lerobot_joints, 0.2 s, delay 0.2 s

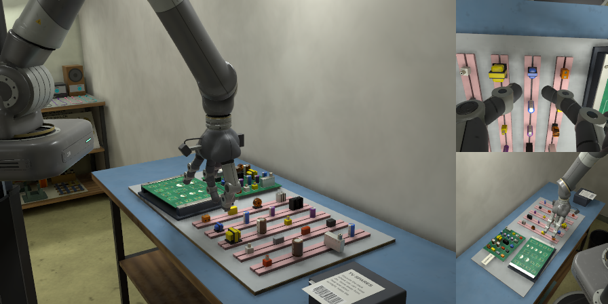R joints 3 29 9 123 -14 34 -122, 493 44 903, -2 3 -100, -55 84 3, 28, tips 0 -27 176, 30 125 157, 0 24 178, -30 119 162. Torso joints 800. Base. Camera 580 -985 1301, -6 96 -27, 100 5 -3
{"j1.pos": 3.1, "j2.pos": 28.8, "j3.pos": 8.9, "j4.pos": 123.3, "j5.pos": -14.1, "j6.pos": 34.0, "j7.pos": -122.3, "grip.pos": 18, "thumb_x.pos": 0.0, "thumb_y.pos": -27.0, "thumb_z.pos": 176.2, "index_x.pos": 30.3, "index_y.pos": 124.5, "index_z.pos": 156.9, "middle_x.pos": 0.0, "middle_y.pos": 24.4, "middle_z.pos": 177.9, "ring_x.pos": -30.3, "ring_y.pos": 118.9, "ring_z.pos": 162.0, "t1.pos": 800.4, "forward.pos": 0.0, "left.pos": 0.0, "turn_left.pos": 0.0}

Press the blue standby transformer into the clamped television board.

{"j1.pos": 2.4, "j2.pos": 34.2, "j3.pos": 8.0, "j4.pos": 123.6, "j5.pos": -14.2, "j6.pos": 27.5, "j7.pos": -119.6, "grip.pos": 18, "thumb_x.pos": 0.0, "thumb_y.pos": -26.9, "thumb_z.pos": 176.3, "index_x.pos": 30.3, "index_y.pos": 124.4, "index_z.pos": 157.0, "middle_x.pos": 0.0, "middle_y.pos": 24.5, "middle_z.pos": 177.8, "ring_x.pos": -30.3, "ring_y.pos": 124.4, "ring_z.pos": 156.5, "t1.pos": 800.4, "forward.pos": 0.0, "left.pos": 0.0, "turn_left.pos": 0.0}
